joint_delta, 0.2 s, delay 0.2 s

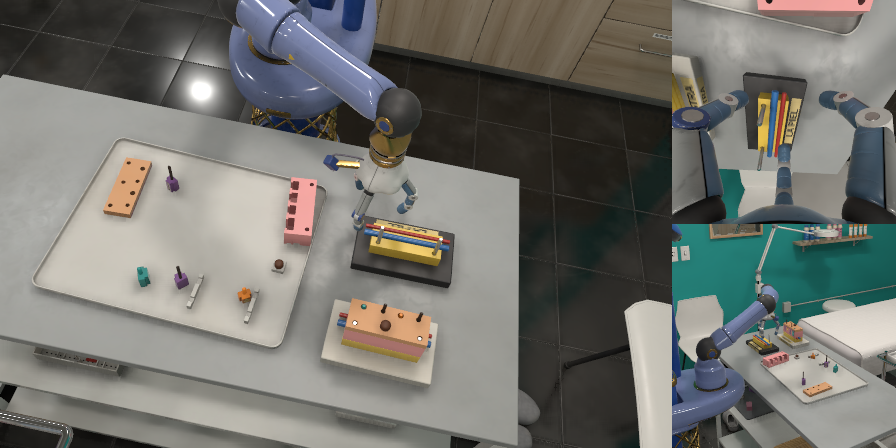R joints 4 60 72 77 -55 82 -93, 513 296 926, -3 0 -100, -93 37 3, 89, tips 0 -53 147, 45 26 146, -45 26 147. Torso joints 485. Base. Camera 1162 271 1805, -56 -3 -83, -20 98 9

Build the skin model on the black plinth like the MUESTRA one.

R579444485589545449696503t500499500i501501500m498501500
